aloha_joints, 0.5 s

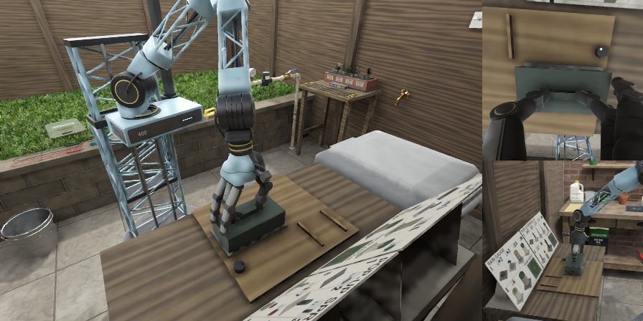R joints -41 46 -54 113 58 42 54, 698 0 960, 14 -1 -99, -18 -98 -1, 45, tips 0 -36 175, 30 97 176, 0 32 177, -30 95 176. Torso joints 547. Camera 1068 -360 1434, -63 57 -52, 69 73 -3
[-0.716, 0.796, -0.942, 1.977, 1.009, 0.736, 0.941, 0.29, 0.000, -0.036, 0.175, 0.030, 0.097, 0.176, 0.000, 0.032, 0.177, -0.030, 0.095, 0.176, 0.547]

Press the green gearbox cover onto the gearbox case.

[-0.694, 0.811, -0.913, 1.978, 1.034, 0.721, 0.920, 0.20, 0.000, -0.029, 0.174, 0.030, 0.097, 0.176, 0.000, 0.021, 0.175, -0.030, 0.095, 0.176, 0.546]
